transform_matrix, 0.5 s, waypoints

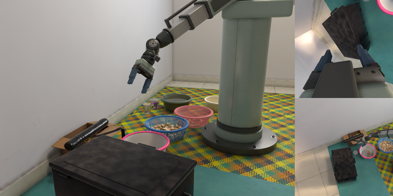R 629 -440 486, 63 -13 -76, -65 44 -61, 82. Camera 1698 34 766, -89 -36 -28, -36 93 -3
matrix: -0.418 -0.652 0.633 0.629 -0.887 0.445 -0.127 -0.440 -0.199 -0.614 -0.764 0.486; gripper: 0.082

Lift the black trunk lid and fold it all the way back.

matrix: -0.225 -0.723 0.653 0.706 -0.974 0.176 -0.141 -0.348 -0.013 -0.668 -0.744 0.334; gripper: 0.078
